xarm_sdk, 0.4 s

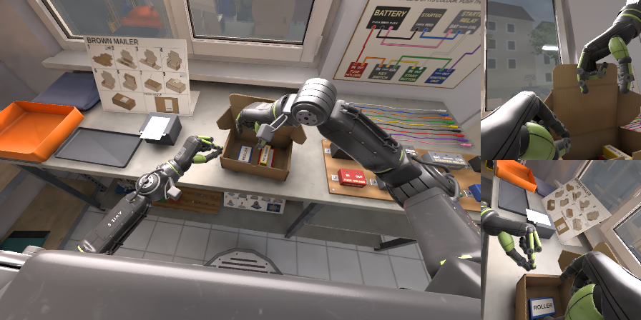R 438 16 197, 4 12 -99, 64 76 12, 38, tips 15 11 125, 15 83 125, 6 44 75, -10 40 66, -21 39 60. L 443 111 126, 48 -74 -47, -66 5 -75, 0, tips 14 -38 124, 18 -49 125, 6 -44 69, -10 -41 61, -21 -40 55. Base. Head 6 56. Camera 93 8 593, 56 5 -83, 10 -100 0
right.set_servo_cartesian([438.4, 15.9, 196.9, 173.2, -2.7, 139.9])
right.set_gripper_position(332)
right.move_thumb(15.2, 10.6, 124.9)
right.move_index(15.2, 82.7, 125.3)
right.move_middle(6.5, 43.6, 74.8)
right.move_ring(-10.0, 39.9, 66.1)
right.move_little(-21.0, 38.6, 60.1)
left.set_servo_cartesian([443.4, 111.5, 126.2, -122.0, -28.1, -131.0])
left.set_gripper_position(0)
left.move_thumb(14.5, -37.6, 123.6)
left.move_index(18.1, -48.8, 124.8)
left.move_middle(6.2, -44.2, 68.6)
left.move_ring(-9.8, -40.8, 60.9)
left.move_little(-21.1, -39.9, 55.0)
base.move(0.0, 0.0, 0.0)
head.move(5.7, 55.8)

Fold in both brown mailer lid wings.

right.set_servo_cartesian([441.5, -39.3, 179.7, 162.2, 2.9, 153.1])
right.set_gripper_position(333)
right.move_thumb(15.1, 10.7, 124.9)
right.move_index(15.2, 82.9, 125.3)
right.move_middle(6.5, 43.6, 74.9)
right.move_ring(-10.0, 40.0, 65.8)
right.move_little(-20.7, 38.5, 60.1)
left.set_servo_cartesian([443.5, 111.1, 126.3, -122.0, -28.1, -131.0])
left.move_thumb(14.5, -40.6, 122.6)
left.move_index(18.0, -49.4, 124.7)
left.move_ring(-10.1, -40.6, 61.2)
left.move_little(-20.7, -39.9, 54.9)
base.move(-0.1, 0.0, 0.0)
head.move(5.8, 55.8)
